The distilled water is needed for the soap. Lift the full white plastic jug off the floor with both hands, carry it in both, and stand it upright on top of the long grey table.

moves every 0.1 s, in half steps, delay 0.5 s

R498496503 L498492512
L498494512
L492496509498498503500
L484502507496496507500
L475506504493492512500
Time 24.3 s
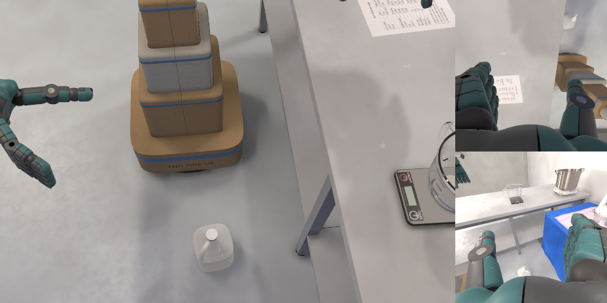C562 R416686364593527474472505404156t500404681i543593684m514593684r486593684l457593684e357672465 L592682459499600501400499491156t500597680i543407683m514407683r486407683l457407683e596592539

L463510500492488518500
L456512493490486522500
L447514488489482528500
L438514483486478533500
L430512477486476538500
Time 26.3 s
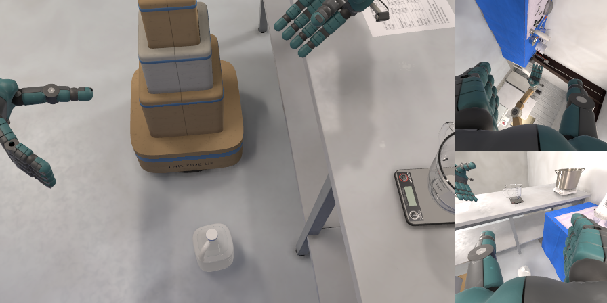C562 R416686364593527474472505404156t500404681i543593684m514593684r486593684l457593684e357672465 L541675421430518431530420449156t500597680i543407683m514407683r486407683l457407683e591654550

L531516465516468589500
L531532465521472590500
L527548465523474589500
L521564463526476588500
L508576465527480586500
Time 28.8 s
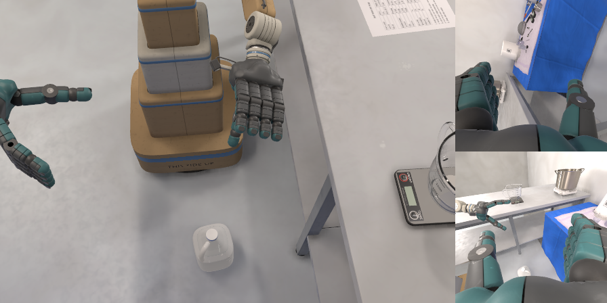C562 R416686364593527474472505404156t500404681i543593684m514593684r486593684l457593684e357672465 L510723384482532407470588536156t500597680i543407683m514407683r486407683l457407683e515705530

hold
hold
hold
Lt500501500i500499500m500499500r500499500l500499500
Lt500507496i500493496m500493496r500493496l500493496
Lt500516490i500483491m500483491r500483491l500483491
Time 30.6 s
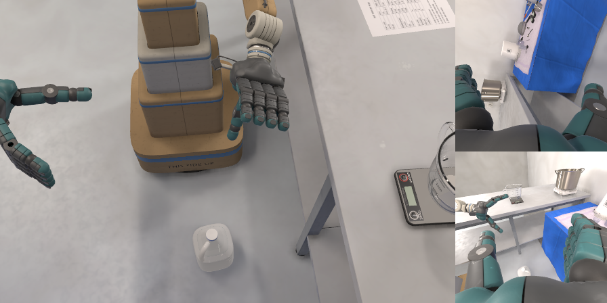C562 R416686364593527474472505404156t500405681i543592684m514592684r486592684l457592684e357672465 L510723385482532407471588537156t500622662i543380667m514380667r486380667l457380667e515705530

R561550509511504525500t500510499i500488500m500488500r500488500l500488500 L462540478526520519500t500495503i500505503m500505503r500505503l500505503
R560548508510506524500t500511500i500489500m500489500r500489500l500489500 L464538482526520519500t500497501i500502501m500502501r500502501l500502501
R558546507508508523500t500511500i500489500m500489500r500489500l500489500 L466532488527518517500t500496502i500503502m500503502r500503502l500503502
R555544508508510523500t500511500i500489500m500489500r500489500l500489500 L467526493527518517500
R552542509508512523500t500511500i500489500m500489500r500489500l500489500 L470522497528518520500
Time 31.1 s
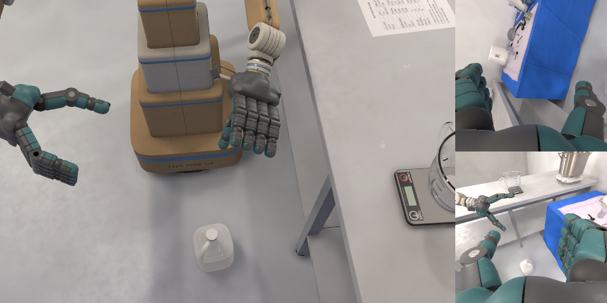C562 R427697365588541476470508405128t500420681i543574684m514574684r486574684l457574684e365676464 L502732378467543416467578553156t500609673i543395676m514395676r486395676l457395676e519703518

R550538510506512522500t500511500i500489500m500489500r500489500l500489500 L472516500528518520500
R549534511506512522500t500511500i500495500m500495500r500495500l500495500 L473510503527516522500
R546532512506514522500t500511500i500495500m500495500r500495500l500495500 L474504509527516522500
R543528513504516521500t500504500i500498500m500498500r500498500l500498500 L477498512527516522500
R542526515504518518500t500501500i500499500m500499500r500499500l500499500 L480490514527514522500
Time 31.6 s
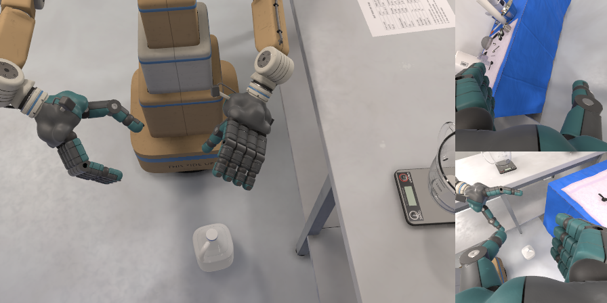C562 R442711366575561474460509409097t500434681i543557684m514557684r486557684l457557684e380681466 L492742375446553435465556575156t500604675i543399679m514399679r486399679l457399679e524697501

R540522515503518515500t500503500i500498500m500498500r500498500l500498500 L482486515524512523500
R532516516503516515500t500510499i500496499m500496499r500496499l500496499 L484482516520512521500
R524510514502514513500t500501500i500499500m500499500r500499500l500499500 L489482515516510516500
R516504512501510507500t500501500 L493482512512506511500
R509502508500506504500 L494486510508502507500
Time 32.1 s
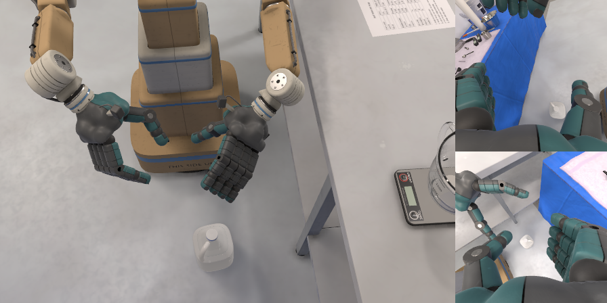C562 R454721368557575468446505416080t500445681i543550684m514550684r486550684l457550684e396686470 L486744376426553458468528591156t500604676i543399679m514399679r486399679l457399679e528688485

hold
hold
hold
hold
R498496503
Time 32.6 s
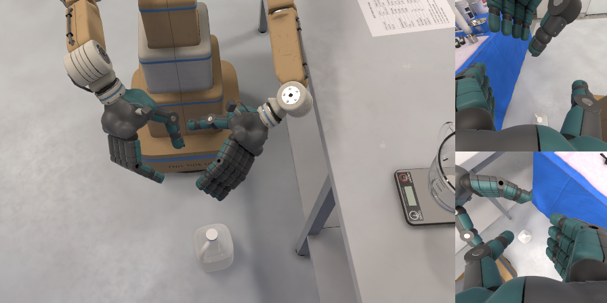C562 R461724371546581463436501423075t500448680i543549684m514549684r486549684l457549684e407687474 L483740379416546470472511595156t500604676i543399679m514399679r486399679l457399679e529681477

hold
R498498503 L497496505
R498504503e498500487 L497502505e496490479
R498512503e498508487 L497510505e497500480
R498520503e498516487 L497516505e496510482
R499524502e498522487 L497522505e498516483
R499530502e498528487 L497528505e498522483
R498536503e498532487 L497532505500500500500e496524482
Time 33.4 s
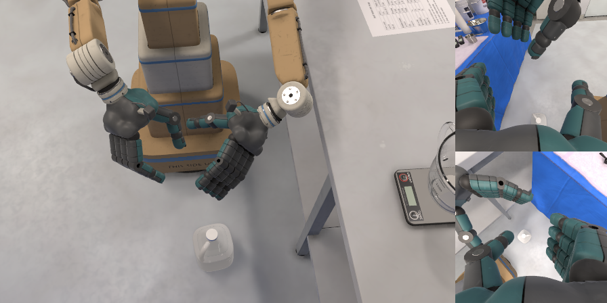C562 R461725371546581463436500423075t500448680i543549684m514549684r486549684l457549684e407688474 L483741379416546471472510595156t500604676i543399679m514399679r486399679l457399679e528681477

R498540503e497534489 L497538505e496522479
R498546503e497534489 L498544503e494518474
R498542503e497534489 L497540505e496524479
R498538503e497534489 L497534505e497528485
R498534503500500500500e498534487 L499534506e498530487
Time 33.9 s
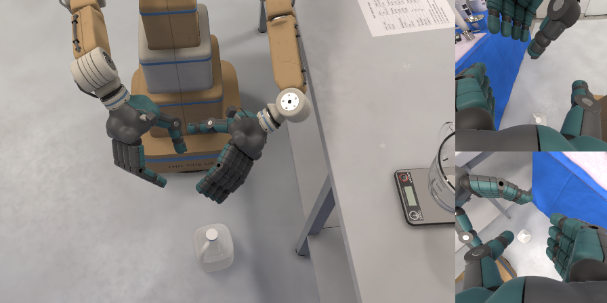C562 R461732371546581463436501423075t500448680i543549684m514549684r486549684l457549684e407696474 L483749379416546471472510596156t500604676i543399679m514399679r486399679l457399679e528689477

R498536503e498534487 L497534505e498530487
R497536501e498534487 L497534505e498530487
R497538501e497534489 L497534505e497530485
R498536503e497536489 L497534505e498530487
R498536503e499536490 L497534505e499530486
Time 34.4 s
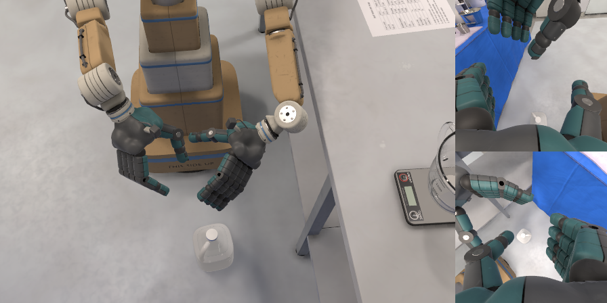C562 R461745371546581463436501423075t500448680i543549684m514549684r486549684l457549684e407707475 L483761379416546471472510596156t500604676i543399679m514399679r486399679l457399679e528700476

R498536503e499536490 L499534506e499530486
R499536502e497534489 L500532504e498532487
R499538502e499536490 L498536503e497530485
R498538503e499536490 L497536505e497532485
R498536503e499536490 L497534505e498532487
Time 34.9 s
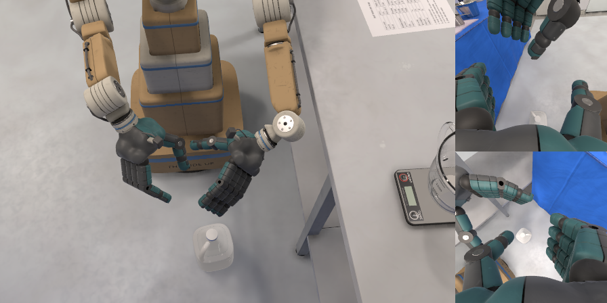C562 R461756371546581463436501423075t500448680i543549684m514549684r486549684l457549684e407718474 L483772379416546471472510596156t500604676i543399679m514399679r486399679l457399679e528711476

R499534502e497534489 L497534505e498532487
R499536502e498536487 L498534503e499532486
R498536503e497538489 L498534503e498534487
R498536503e499538490 L498534503e500534488
R498538503e499538490 L497534505e500536488
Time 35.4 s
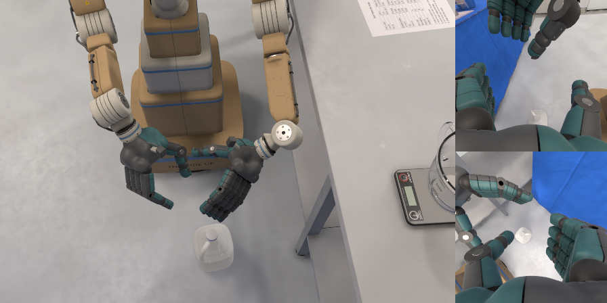C562 R461768371546581463436501423075t500448680i543549684m514549684r486549684l457549684e407730474 L483784379416546471472510596156t500604676i543399679m514399679r486399679l457399679e529723476

R499536502e497536489 L498534503e500536488
R499536502e498538487 L498536503e500536488
R499534502e498538487 L498534503e499538490
R498538503e497538489 L498536503e500538488
R498538503e497538489 L500538504e500538488
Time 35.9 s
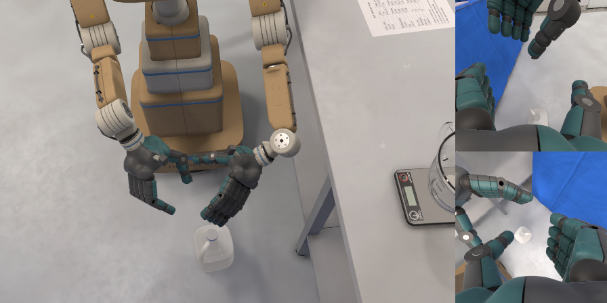C562 R461778371546581463436501423075t500448680i543549684m514549684r486549684l457549684e407741474 L483794379416546471472510596156t500604676i543399679m514399679r486399679l457399679e529735477

R499538502e497538489 L500536504e500538491
R499538502e497538489 L498534503e499538490
R497536501e497538489 L498534503e499538490
R496536502e497540489 L498536503e500538488
R499536502e499540490 L498536503e500538488
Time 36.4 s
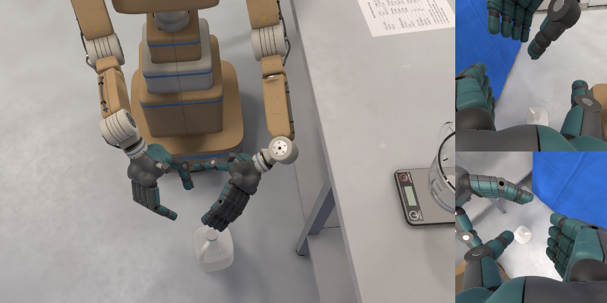C562 R461789371546581463437501423075t500448680i543549684m514549684r486549684l457549684e408753474 L483805379416546471472510596156t500604676i543399679m514399679r486399679l457399679e529748477

R498540503e499540490 L498536503e500540491
R499536502e499540490 L498534503e500540491
R499534502e498540487 L499534502e500540491
R499536502e499540490 L499536502e501540489
R499538502e499542490 L499536502e500540491
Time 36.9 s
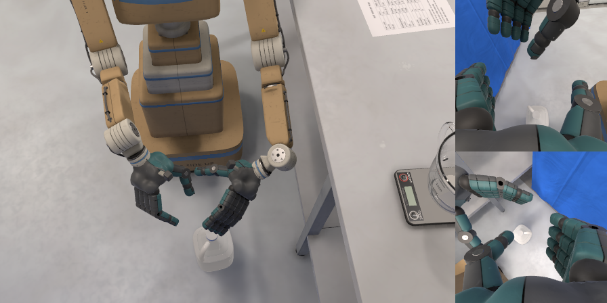C562 R461800371546581463436501423075t500448680i543549684m514549684r486549684l457549684e408765474 L483816379416546471472510596156t500604676i543399679m514399679r486399679l457399679e530761478

R499536502e499540490 L498534503e500542491
R499534502e497540489 L498534503e502542492
R499534502e497540489 L499534502e500542491
R499532502e498540487 L499532502e502542492
R499528502e498540487 L499526502e502542492
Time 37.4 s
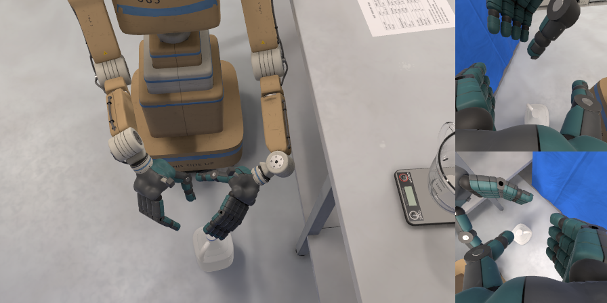C562 R461811371546581463436501423075t500448680i543549684m514549684r486549684l457549684e408778473 L483827379416546471472510596156t500604676i543399679m514399679r486399679l457399679e531774479

R499522502e498538487 L497520501e503540495
R499516502e498526487 L497514501e502528492
R499506502e497512489 L499508502e500512491
R499500502
R499500502
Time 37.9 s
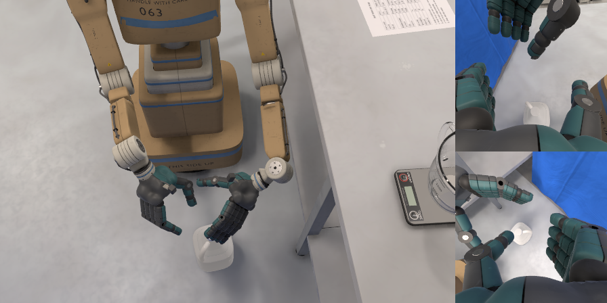C562 R461822371546581463436501423075t500448680i543549684m514549684r486549684l457549684e408790473 L483838379416546471472510596156t500604676i543399679m514399679r486399679l457399679e532787480

hold
L497498501
L497496501
hold
R499502502 L498500503
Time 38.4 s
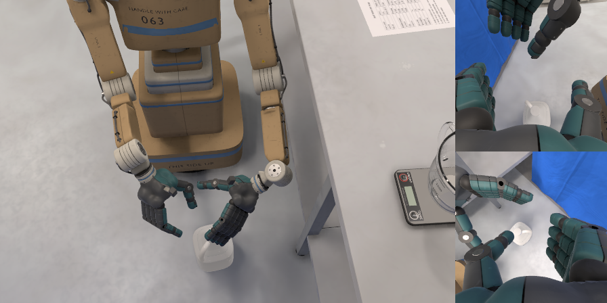C562 R461824371546581463436501423075t500448680i543549684m514549684r486549684l457549684e408794472 L483840379416546471472510596156t500604676i543399679m514399679r486399679l457399679e532792480

R498510503e498510492 L500510504e499510493
R498522503e498524492 L500522504e499524493
R499532502e498536492 L498532503e501536494
R499538502e499542490 L499536502500500500500e500542491
R498546503e498546492 L499546502e500544491
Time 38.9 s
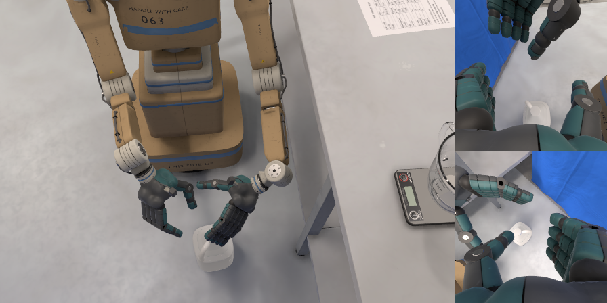C562 R461824371546581463436501423075t500448680i543549684m514549684r486549684l457549684e408794472 L483840379416546471472510596156t500604676i543399679m514399679r486399679l457399679e532792480

R499552502500500500500e498546495 L499552502e500544488
R499546502e498544492 L499546502500500500500e500544491
R501540503e499544490 L501538503e502546492
R499536502e499544490 L499536502e503546495
R499538502501500498500e499544490 L498540503e501546494
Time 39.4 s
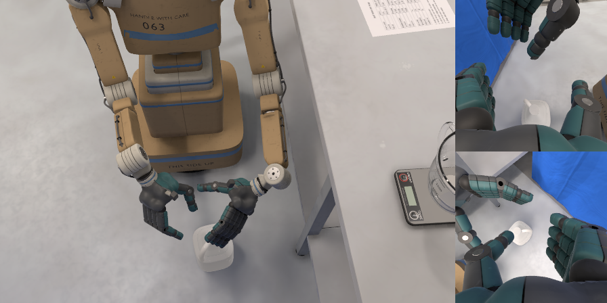C562 R461833371546581463437501423075t500448680i543549684m514549684r486549684l457549684e408805472 L483849380416547471472510596156t500604676i543399679m514399679r486399679l457399679e533802480

R499540502e499544490 L499540502e501544494
R499538502500500500500e499544490 L499536502e502544492
R499536502e500544491 L499534502e504544493
R499538502e499546493 L499538502e501546494
R499540502e498546492 L499540502e502546492
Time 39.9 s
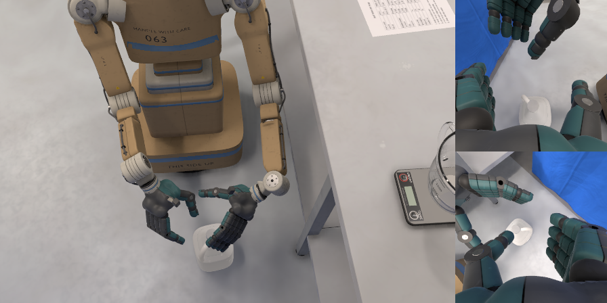C562 R461848371546581464436501423075t500448680i543549684m514549684r486549684l457549684e408818472 L483864380416547471473510596156t500604676i543399679m514399679r486399679l457399679e534816481

R499538502e499546490 L499538502e501546494
R500538500e499546490 L499536502e504546493
R500538500e499546490 L499538502e504546493
R499540502e498546492 L499538502e504546493
R499536502e498546492 L499534502e504544493
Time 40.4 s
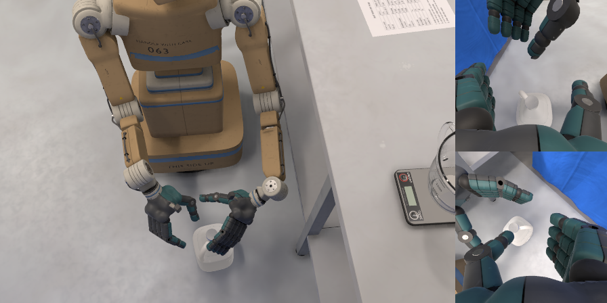C562 R461858372546581464436501423075t500448680i543549684m514549684r486549684l457549684e408831471 L483874380416547471473510596156t500604676i543399679m514399679r486399679l457399679e535829481

R499534502e499544490 L499534502e504544493
R500534500e499544490 L498534499e504544493
R500536500e499546490 L498536499e504544493
R500534500e498546492 L500534500e504546493
R500532500e499546493 L500532500e506546494
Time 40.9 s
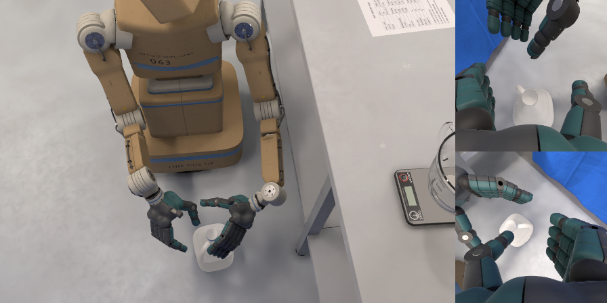C562 R461869372545581464436501423075t500448680i543549684m514549684r486549684l457549684e409844471 L483885380416547471473510596156t500604676i543399679m514399679r486399679l457399679e536842481

R500528500e499546490 L500528500e506544494
R500520500498500499500e500544488 L498520499e507542495
R500508500e499528490 L498508499e505528496
R500500500 L499500497497500501500
L501494498
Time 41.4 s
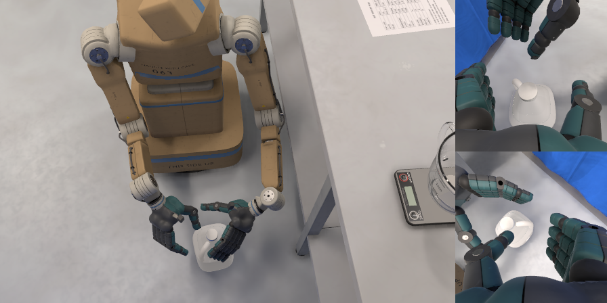C562 R461880371545581464436501423075t500448680i543549684m514549684r486549684l457549684e409856470 L483896380416547471473510596156t500604676i543399679m514399679r486399679l457399679e538855481

R499500502
hold
hold
L506514501504498498500
L515532502507498495500
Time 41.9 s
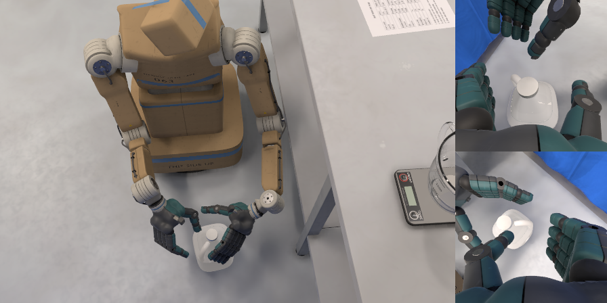C562 R461883371546581463436501423075t500448680i543549684m514549684r486549684l457549684e409862468 L483899379416546471473511596156t500604676i543399679m514399679r486399679l457399679e540861481

L526552503510498494500
L534566505513498493500
L535576508513498493500
L530578508510498494500
L523578508
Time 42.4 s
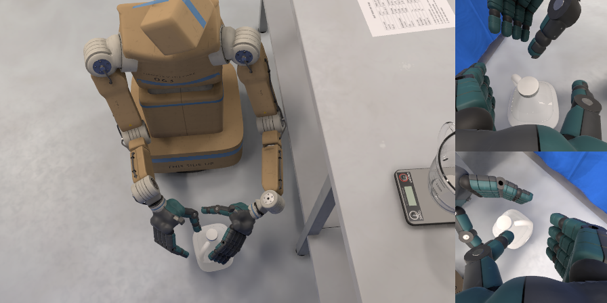C562 R461883371546581463436501423075t500448680i543549684m514549684r486549684l457549684e409862468 L484902379417547471472509596156t500604676i543399679m514399679r486399679l457399679e540860481

L517574507502498497500
L510560506502498497500
L505542503
L503526502
L501514503
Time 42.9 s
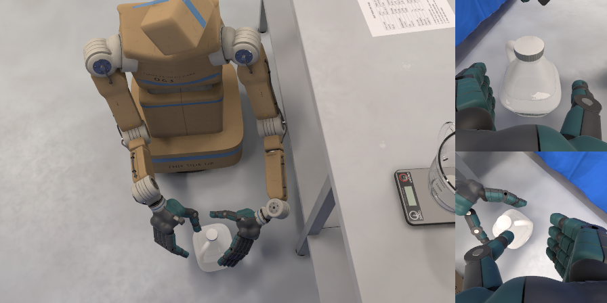C562 R461884371546581463436501423075t500448680i543549684m514549684r486549684l457549684e409862468 L492922380419553475471501596156t500604676i543399679m514399679r486399679l457399679e539858474

L499504502
hold
hold
hold
hold
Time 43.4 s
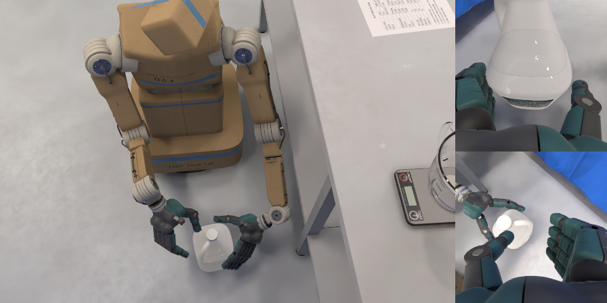C562 R461884371546581463436501423075t500448680i543549684m514549684r486549684l457549684e409863468 L495936381420554475470500595156t500604676i543399679m514399679r486399679l457399679e537857468

hold
L497494501
hold
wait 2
Lt500494502i500507502m500507502r500507502l500507502
Lt500479509i500514506m500514506r500514506l500514506
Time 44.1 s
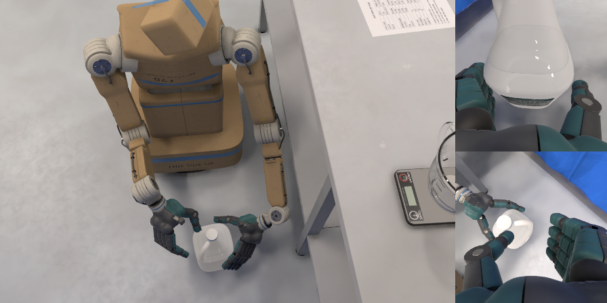C562 R461884371546581463436501423075t500448680i543549684m514549684r486549684l457549684e409863468 L495936381420555475470500595156t500604676i543399679m514399679r486399679l457399679e537857469

Lt500479508i500516506m500516506r500516506l500516506
Lt500480506i500516505m500516505r500516505l500516505
Lt500484504i500517505m500517505r500517505l500517505
Lt500482503i500517504m500517504r500517504l500517504
Lt500475505i500517504m500517504r500517504l500517504
L495498509t500473506i500517504m500517504r500517504l500517504
Li500517504m500517504r500517504l500517504
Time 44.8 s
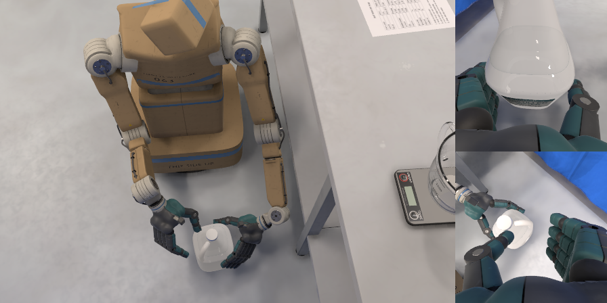C562 R461884371546581463436501423075t500448680i543549684m514549684r486549684l457549684e409862468 L495936380420555474469500595150t500587682i543412684m514412684r486412684l457412684e537857468

hold
Li500517504m500517504r500517504l500517504
hold
R500496500
L492498514
L493496517500500500500
L491496520501494498500
L490496522499490497500
L486496529500484500500
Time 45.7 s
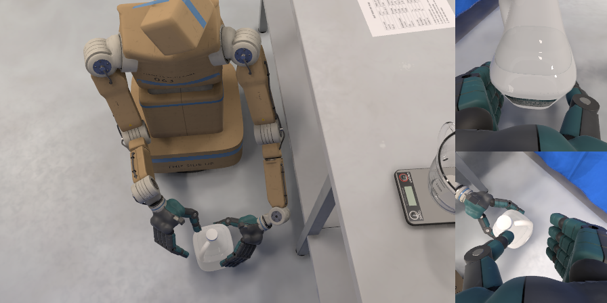C562 R461884371546581463436501423075t500448680i543549684m514549684r486549684l457549684e409863468 L495936380421555474468500595142t500587682i543419686m514419686r486419686l457419686e537857468

L482496531499478502500
L476496535497472501500
L474496534498468499500
L470496533500466500500
L467496530498464499500
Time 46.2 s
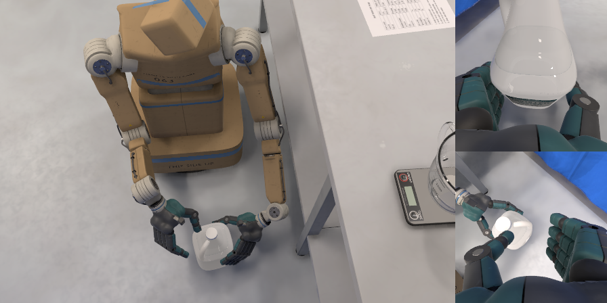C562 R461884371546581463436501423075t500448680i543549684m514549684r486549684l457549684e409862468 L494936382423556468462500592142t500587682i543420687m514420687r486420687l457420687e537861479

L462496522497464501500
L459496507497464501500
L457494474497470501500
L459494442498474499500
L468496427498480499500
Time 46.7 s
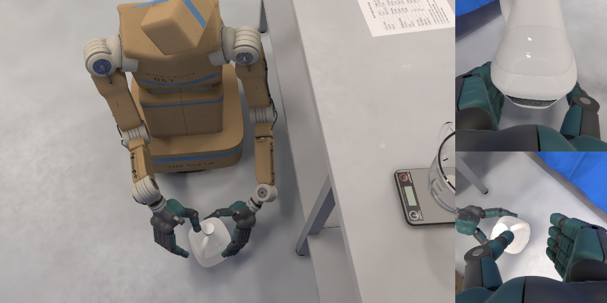C562 R461884371546581463436501423075t500448680i543549684m514549684r486549684l457549684e409862468 L489936390435556449438499578142t500588682i543420687m514420687r486420687l457420687e529866503

L482496430498484499500
L492496445
L499498458501492498500
L500498472501492498500i500513502m500513502r500513502l500513502
L500498484
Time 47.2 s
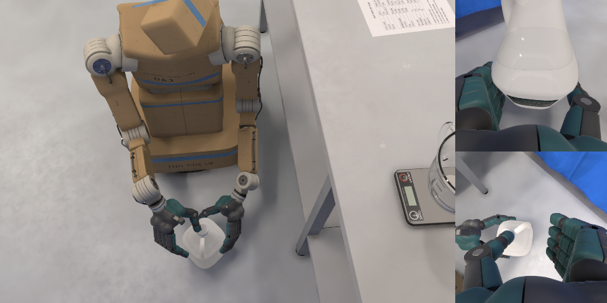C562 R461884371546581463436501423075t500448680i543549684m514549684r486549684l457549684e409862468 L481936387450555433420499560142t500591681i543423688m514423688r486423688l457423688e516868506

Li500514502m500514502r500514502l500514502
Lr500514502l500514502
R499498502 L499498493i500514502m500514502r500514502l500514502
R502502501 L496498486
R503506499499502502500 L491498479
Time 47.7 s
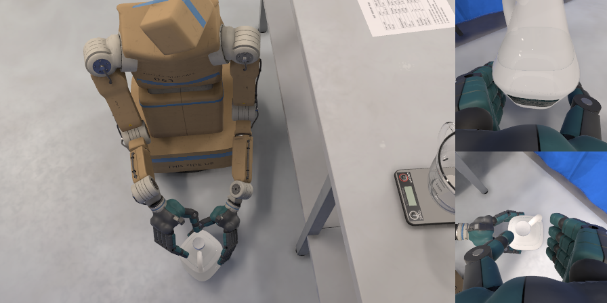C562 R461884371546581463436501423075t500448680i543549684m514549684r486549684l457549684e409862468 L480936378453555431417500556142t500592680i543424688m514424688r486424688l457424688e514868500

R506512497501504503500 L484498471
R510516494 L480498466
R512526491501504503500 L480498466
R515534490501504503500 L484498475
R518540489501504503500 L489498482
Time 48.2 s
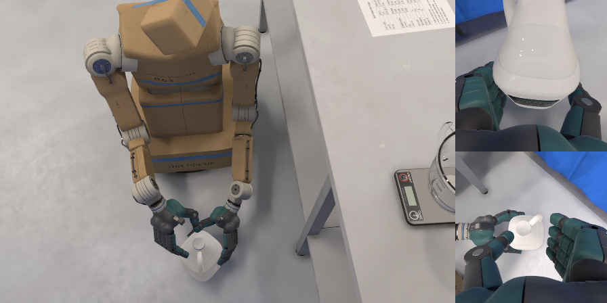C562 R461885371545581463436501423075t500448680i543549684m514549684r486549684l457549684e410862469 L480936377453555431417500556141t500593680i543426688m514426688r486426688l457426688e514868499

R516542488
R513538489
R509528492
R504512498
hold
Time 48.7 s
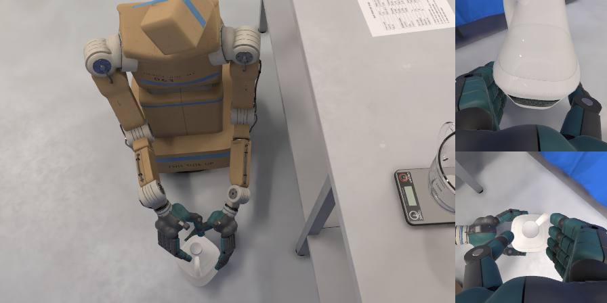C562 R465894368542583463433500425075t500448680i543549684m514549684r486549684l457549684e414862469 L477936372454555431417500555141t500593680i543426688m514426688r486426688l457426688e513867495

hold
hold
R500498500
hold
Rt500518500i500489500m500489500r500489500l500489500
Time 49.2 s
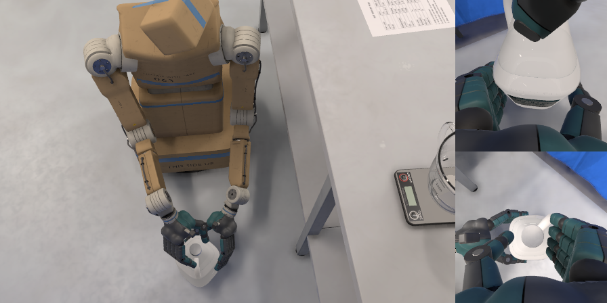C562 R467900366542583463433500426075t500448680i543549684m514549684r486549684l457549684e415861468 L477936372454555431417500555141t500593680i543426688m514426688r486426688l457426688e513867495

Rt500519500i500485498m500485498r500485498l500485498
Rt500522498i500484498m500484498r500484498l500484498
Rt500521497i500484497m500484497r500484497l500484497
Rt500520496i500485496m500485496r500485496l500485496
Rt500520496i500485496m500485496r500485496l500485496
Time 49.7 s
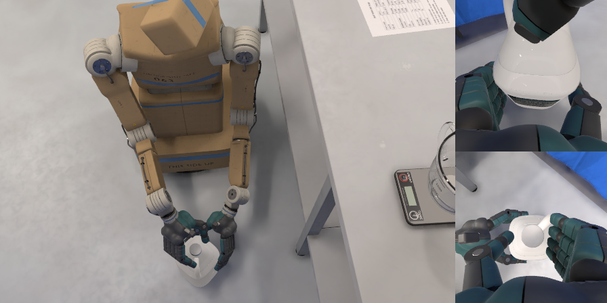C562 R467901366542583462433500426074t500449681i543549684m514549684r486549684l457549684e415861468 L477936372454555431417500555141t500593680i543426688m514426688r486426688l457426688e513867495

Rt500522494i500485496m500485496r500485496l500485496
Rt500522493i500485495m500485495r500485495l500485495
hold
Ri500485495m500485495r500485495l500485495 L496498495
hold
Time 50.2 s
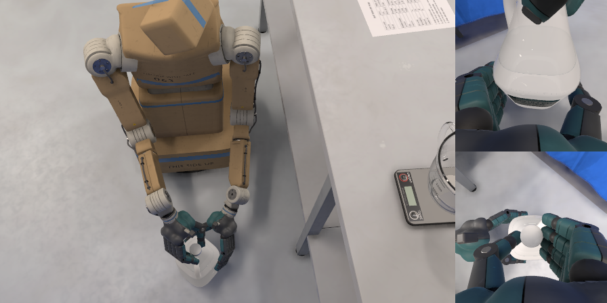C562 R467900366541583462433499426037t500469680i543531682m514531682r486531682l457531682e414861468 L477936372454555431417500555141t500593680i543426688m514426688r486426688l457426688e513867495

hold
R503492506 L496494495
R506486506 L498488495
R511476501 L503476490
R518462496 L511464485
R530446487 L521446475
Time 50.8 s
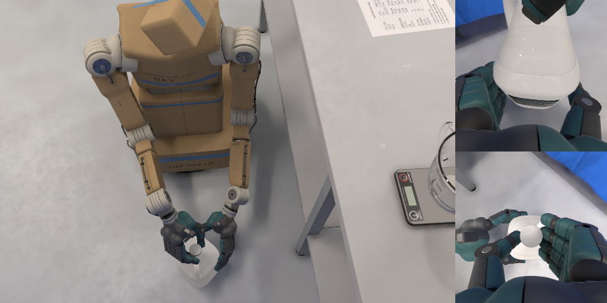C562 R467900365541583462433499425035t500469681i543530681m514530681r486530681l457530681e414861468 L477936372453555431417499555141t500593680i543426688m514426688r486426688l457426688e513867494

R540430479 L531432465
R553418470 L540428458
R559406469498498495500 L546430459497496501500
R567400467498496495500 L555426460497492501500i500514502m500514502r500514502l500514502
R573392465497492494500 L558422462497488501500i500515502m500515502
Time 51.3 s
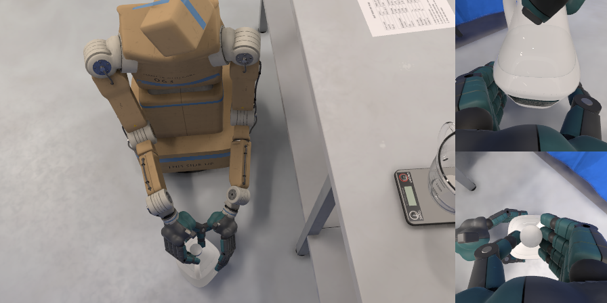C562 R468899365540584463433499426034t500469681i543529681m514529681r486529681l457528681e417860466 L479934371454557432417500556141t500592680i543426688m514426688r486426688l457426688e515868495

R574390471498488492500 L561418470497484501500r500515502l500515502
R569388479498484492500 L556416479497482501500
R558388491498480492500 L543416492497478501500
R546390503498476492500 L532418504497474501500
R533400514498476492500 L518428513497474501500
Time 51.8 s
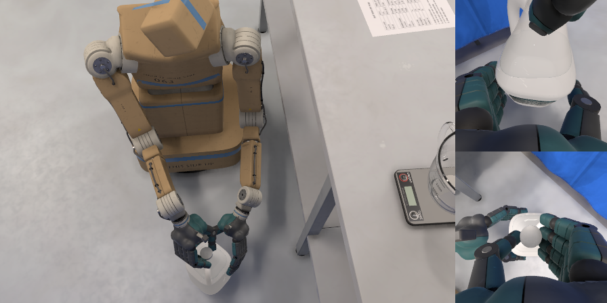C562 R481884357539585465435499424035t500467681i543528681m514528681r486528681l457528681e425851452 L492918362456556430415499553140t500591680i543426688m514426688r486426688l457426688e526866491

R524410518498478492500 L509438517497476501500
R516422521498482492500 L502450517497480501500
R510432519499486493500 L498458515497482501500
R506440517499490493500 L496468511497486501500
R506450515499492493500 L496476507498490503500
